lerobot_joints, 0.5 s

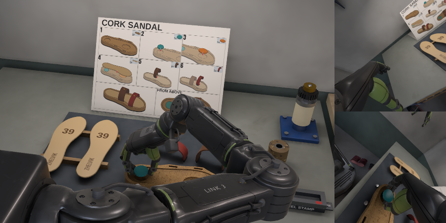R joints 67 51 -77 91 109 -63 -60, 465 -177 52, 0 3 -100, 1 100 3, 32, tips 15 22 125, 24 70 125, 6 69 125, -10 42 57, -22 41 52. L joints -2 106 17 125 87 -64 44, 409 341 268, 0 0 -100, -100 0 0, 96, tips 15 12 123, 21 -106 124, 4 -106 125, -13 -107 122, -28 -104 102. Torso joints 412. Base. Camera -274 -358 790, 80 12 -59, 16 -99 1
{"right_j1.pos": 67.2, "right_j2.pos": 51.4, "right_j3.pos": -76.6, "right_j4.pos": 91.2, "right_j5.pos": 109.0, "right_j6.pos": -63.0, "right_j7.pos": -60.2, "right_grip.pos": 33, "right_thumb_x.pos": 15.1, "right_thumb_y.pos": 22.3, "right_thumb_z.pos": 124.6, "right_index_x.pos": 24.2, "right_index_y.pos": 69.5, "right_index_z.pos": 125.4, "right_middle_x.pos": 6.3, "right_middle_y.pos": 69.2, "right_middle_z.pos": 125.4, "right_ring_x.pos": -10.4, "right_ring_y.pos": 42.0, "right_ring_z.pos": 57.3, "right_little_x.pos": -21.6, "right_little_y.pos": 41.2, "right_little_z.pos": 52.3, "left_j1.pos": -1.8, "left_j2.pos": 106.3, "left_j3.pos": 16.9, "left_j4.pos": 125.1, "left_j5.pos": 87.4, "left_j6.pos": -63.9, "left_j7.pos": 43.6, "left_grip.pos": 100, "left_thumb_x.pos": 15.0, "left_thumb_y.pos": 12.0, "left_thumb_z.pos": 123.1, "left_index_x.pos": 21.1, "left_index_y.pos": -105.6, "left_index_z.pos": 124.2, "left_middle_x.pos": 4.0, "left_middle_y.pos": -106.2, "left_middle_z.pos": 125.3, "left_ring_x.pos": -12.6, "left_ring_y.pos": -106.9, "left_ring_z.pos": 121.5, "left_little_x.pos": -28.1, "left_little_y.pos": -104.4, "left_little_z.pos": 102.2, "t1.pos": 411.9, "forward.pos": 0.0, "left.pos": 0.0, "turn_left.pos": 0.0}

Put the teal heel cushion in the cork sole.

{"right_j1.pos": 66.6, "right_j2.pos": 51.3, "right_j3.pos": -76.7, "right_j4.pos": 90.9, "right_j5.pos": 108.7, "right_j6.pos": -62.6, "right_j7.pos": -60.6, "right_grip.pos": 18, "right_thumb_x.pos": 15.0, "right_thumb_y.pos": 24.3, "right_thumb_z.pos": 124.6, "right_index_x.pos": 24.2, "right_index_y.pos": 68.5, "right_index_z.pos": 125.4, "right_middle_x.pos": 6.3, "right_middle_y.pos": 68.2, "right_middle_z.pos": 125.4, "right_ring_x.pos": -10.6, "right_ring_y.pos": 42.2, "right_ring_z.pos": 57.0, "right_little_x.pos": -20.8, "right_little_y.pos": 40.3, "right_little_z.pos": 53.1, "left_j1.pos": -1.8, "left_j2.pos": 106.4, "left_j3.pos": 16.9, "left_j4.pos": 125.1, "left_j5.pos": 87.4, "left_j6.pos": -63.9, "left_j7.pos": 43.7, "left_grip.pos": 100, "left_thumb_x.pos": 15.0, "left_thumb_y.pos": 12.0, "left_thumb_z.pos": 123.1, "left_index_x.pos": 21.1, "left_index_y.pos": -105.6, "left_index_z.pos": 124.2, "left_middle_x.pos": 4.0, "left_middle_y.pos": -106.2, "left_middle_z.pos": 125.3, "left_ring_x.pos": -12.6, "left_ring_y.pos": -106.9, "left_ring_z.pos": 121.5, "left_little_x.pos": -28.2, "left_little_y.pos": -104.4, "left_little_z.pos": 102.2, "t1.pos": 411.9, "forward.pos": 0.0, "left.pos": -0.1, "turn_left.pos": 0.0}
